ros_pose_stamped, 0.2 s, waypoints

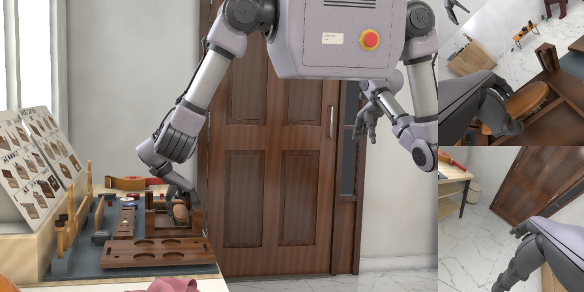R 380 -301 293, 0 0 -100, 100 0 0, 96, tips 15 -12 123, 26 105 124, 5 106 125, -16 106 122, -40 102 103. L 357 332 53, 1 1 -100, 2 100 1, 50, tips 15 -12 124, 23 -77 125, 5 -77 125, -12 -43 57, -28 -40 52. Base. Camera -1051 452 438, 98 -17 -12, -16 -99 2
right_pose: {position: {x: 0.3799, y: -0.3009, z: 0.2927}, orientation: {x: 0.707, y: 0.707, z: 0.000, w: 0.000}}
right_gripper: {position: 0.0960}
right_thumb: {thumb_x: 0.0150, thumb_y: -0.0121, thumb_z: 0.1231}
right_index: {index_x: 0.0259, index_y: 0.1054, index_z: 0.1244}
right_middle: {middle_x: 0.0050, middle_y: 0.1063, middle_z: 0.1253}
right_ring: {ring_x: -0.0161, ring_y: 0.1062, ring_z: 0.1217}
right_little: {little_x: -0.0397, little_y: 0.1020, little_z: 0.1032}
left_pose: {position: {x: 0.3575, y: 0.3316, z: 0.0532}, orientation: {x: 0.010, y: 1.000, z: 0.004, w: 0.007}}
left_gripper: {position: 0.0504}
left_thumb: {thumb_x: 0.0152, thumb_y: -0.0116, thumb_z: 0.1245}
left_index: {index_x: 0.0232, index_y: -0.0771, index_z: 0.1254}
left_middle: {middle_x: 0.0050, middle_y: -0.0768, middle_z: 0.1250}
left_ring: {ring_x: -0.0117, ring_y: -0.0426, ring_z: 0.0566}
left_little: {little_x: -0.0277, little_y: -0.0400, little_z: 0.0515}
base: {forward: 0.0000, left: 0.0000, turn_left: 0.000}

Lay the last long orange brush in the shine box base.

right_thumb: {thumb_x: 0.0150, thumb_y: -0.0120, thumb_z: 0.1231}
left_pose: {position: {x: 0.3575, y: 0.3316, z: 0.0542}, orientation: {x: 0.010, y: 1.000, z: 0.004, w: 0.007}}
left_gripper: {position: 0.0522}
left_thumb: {thumb_x: 0.0152, thumb_y: -0.0136, thumb_z: 0.1245}
left_index: {index_x: 0.0232, index_y: -0.0791, index_z: 0.1254}
left_middle: {middle_x: 0.0050, middle_y: -0.0788, middle_z: 0.1250}
left_ring: {ring_x: -0.0118, ring_y: -0.0419, ring_z: 0.0609}
left_little: {little_x: -0.0278, little_y: -0.0393, little_z: 0.0551}
